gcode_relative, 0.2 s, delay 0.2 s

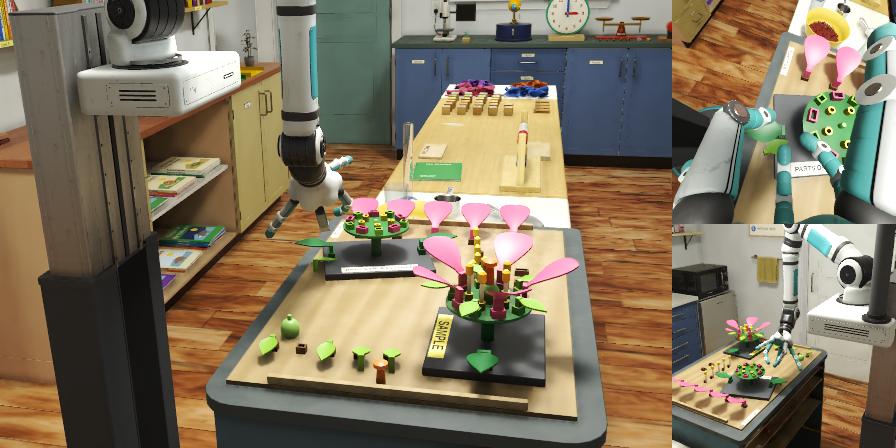R 376 70 136, -5 71 -70, 80 -39 -46, 42, tips 0 -29 147, 112 -37 129, 17 23 147, -17 23 147, -113 -37 129. Base. Camera 770 -1396 634, -23 92 -33, 97 23 -3

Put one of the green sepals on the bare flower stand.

G91 G1 X-2.9 Y-6.3 Z-13.5 A-0.8 B5.4 C-16.1 S42.0
